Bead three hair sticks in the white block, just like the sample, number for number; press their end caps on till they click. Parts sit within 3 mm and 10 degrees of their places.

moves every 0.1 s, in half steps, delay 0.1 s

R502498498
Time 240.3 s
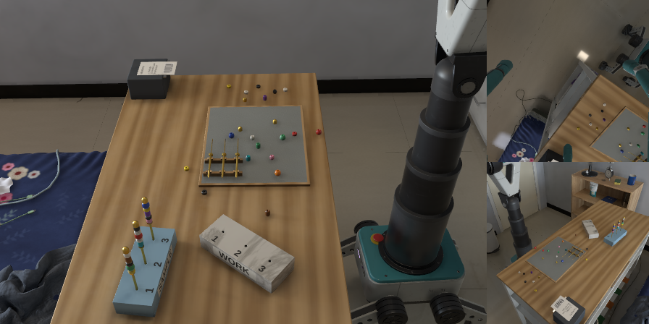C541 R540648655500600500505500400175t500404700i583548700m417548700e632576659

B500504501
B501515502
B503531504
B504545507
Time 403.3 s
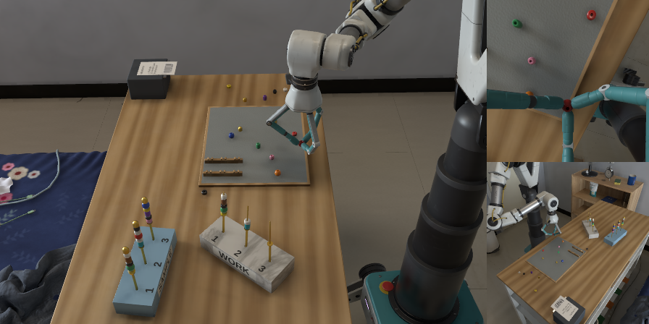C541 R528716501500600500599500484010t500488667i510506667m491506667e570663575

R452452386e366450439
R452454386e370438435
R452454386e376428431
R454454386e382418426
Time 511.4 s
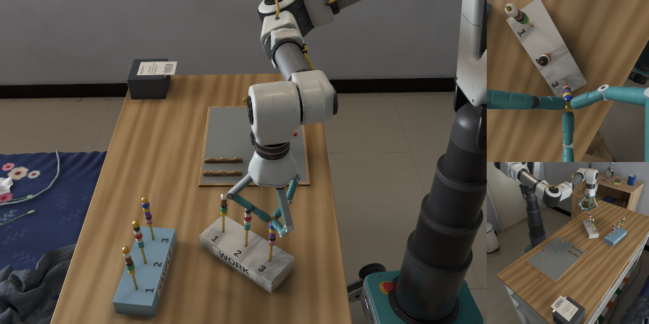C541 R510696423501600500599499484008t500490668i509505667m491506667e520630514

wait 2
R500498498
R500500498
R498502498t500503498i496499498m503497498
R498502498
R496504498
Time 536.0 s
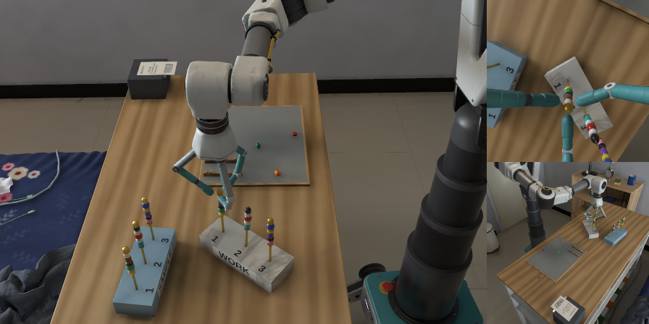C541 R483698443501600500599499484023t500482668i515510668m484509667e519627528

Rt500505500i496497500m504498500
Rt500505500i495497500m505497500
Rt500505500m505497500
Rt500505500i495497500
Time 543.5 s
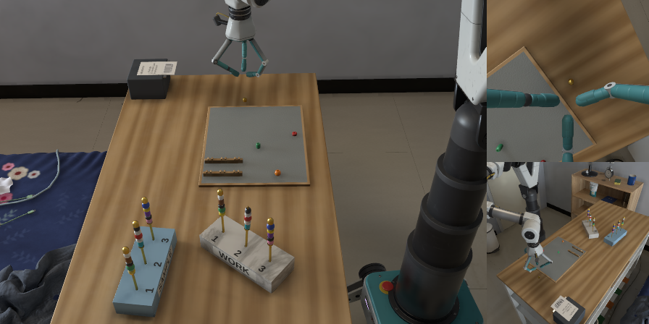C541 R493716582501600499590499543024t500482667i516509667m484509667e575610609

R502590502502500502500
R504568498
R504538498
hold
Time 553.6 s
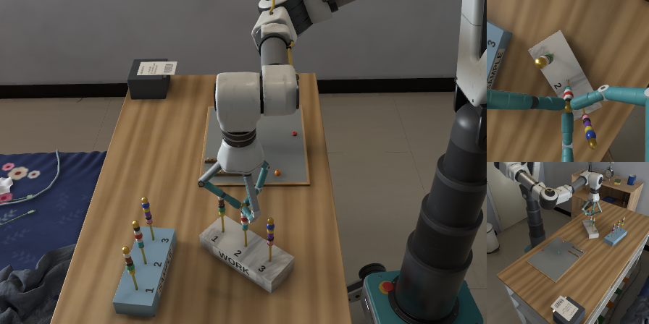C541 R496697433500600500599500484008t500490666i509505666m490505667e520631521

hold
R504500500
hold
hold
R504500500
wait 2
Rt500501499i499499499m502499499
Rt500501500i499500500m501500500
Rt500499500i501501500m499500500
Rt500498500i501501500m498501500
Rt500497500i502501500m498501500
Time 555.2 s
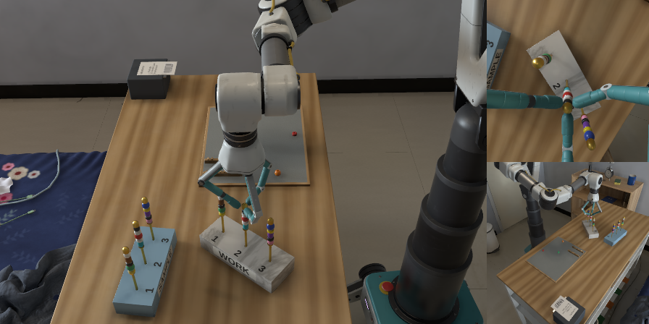C541 R496697433501600500599499484019t500484667i514508666m486508667e520631521

hold
R502496498
R502494498m500500501
R502492498
hold
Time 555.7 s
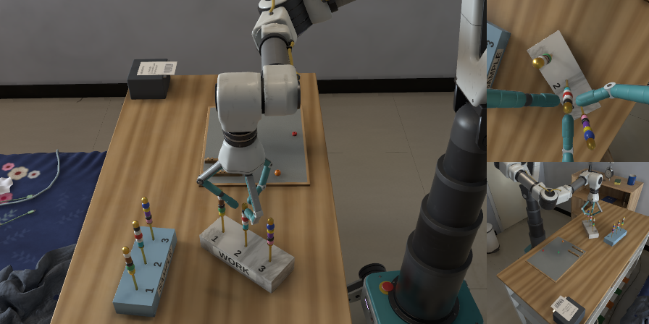C541 R496697433501600500599500484023t500482668i516509667m484509667e520631521

hold
hold
R502472498
R500444500
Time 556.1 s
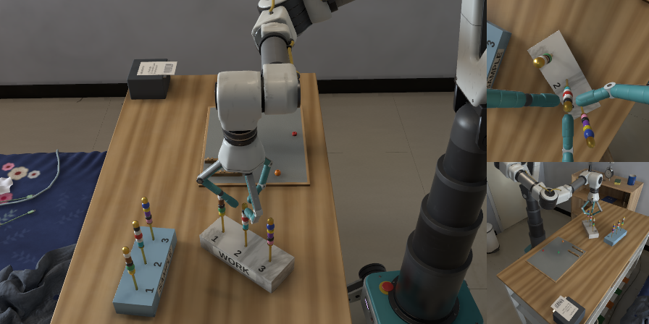C541 R496696433501600500599499484023t500482668i516509667m484509668e520631521

R490412506e482450506
R476402518
R452410538
R430430556
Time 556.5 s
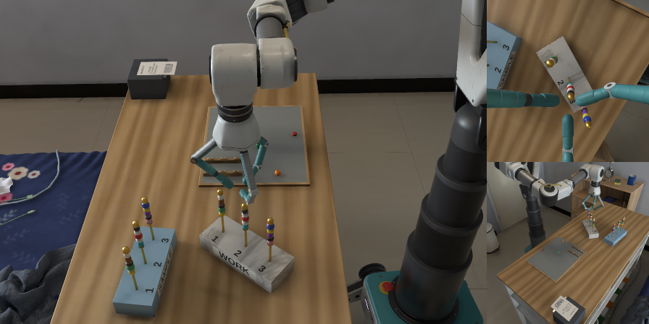C541 R492681436500600500599500484023t500482668i516509667m484509668e517622523

R410446570
R402454574
R402458574
R404458572
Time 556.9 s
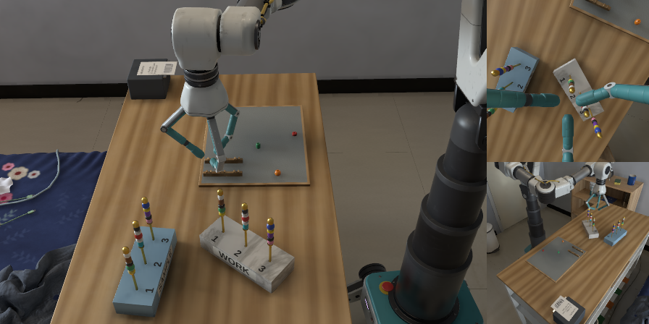C541 R476672449501600500599499484023t500482668i516509667m484509668e516615530

R408460570
R414462566
R432470554
R448476540
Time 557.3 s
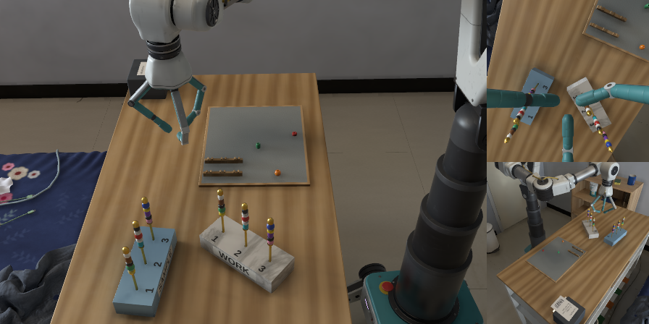C541 R460666460501600500599499484023t500482668i516509667m484509668e515610532

R472486522
hold
hold
hold
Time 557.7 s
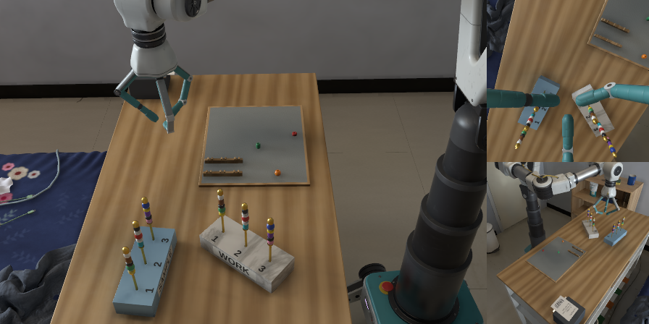C541 R456665464501600500599499484023t500482668i516509667m484509668e515608532

hold
hold
hold
hold
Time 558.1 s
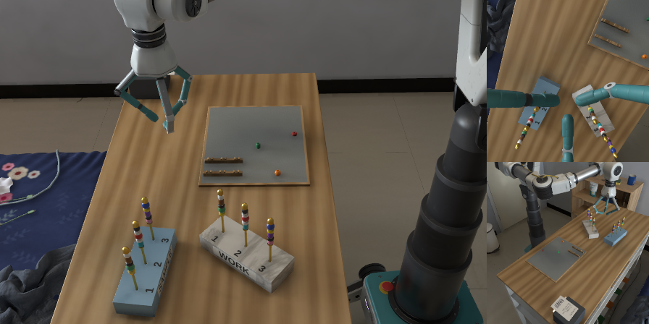C541 R456665464501600500599500484023t500482668i516509667m484509668e515608532

hold
hold
hold
hold
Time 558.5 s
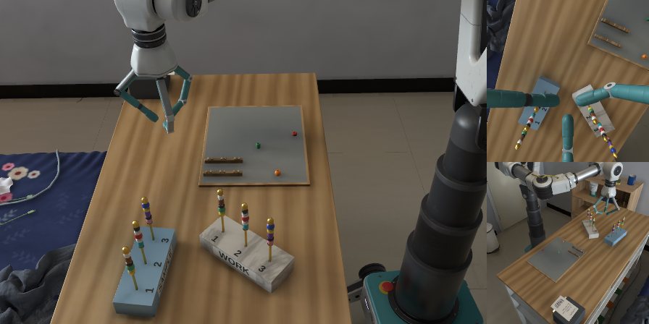C541 R456665464501600500599500484023t500482668i516509667m484509668e515608532

done
